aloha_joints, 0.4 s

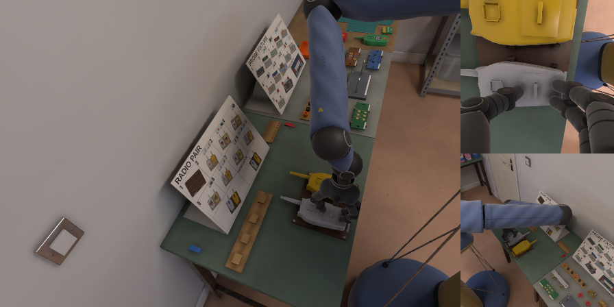R joints 73 32 -114 126 -70 -31 12, 447 -107 72, 1 0 -100, -98 19 -1, 42, tips 0 -33 177, 15 32 178, -15 31 178. Torso joints 895. Base. Camera 541 371 979, 26 -57 -78, -96 -24 -15
[1.272, 0.561, -1.988, 2.193, -1.230, -0.548, 0.208, 0.28, 0.000, -0.033, 0.177, 0.015, 0.032, 0.178, -0.015, 0.031, 0.178, 0.895, 0.000, 0.000, 0.000]

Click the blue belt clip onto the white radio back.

[1.284, 0.561, -1.982, 2.207, -1.243, -0.538, 0.225, 0.27, 0.000, -0.033, 0.177, 0.015, 0.032, 0.178, -0.015, 0.031, 0.178, 0.895, 0.000, 0.000, 0.000]
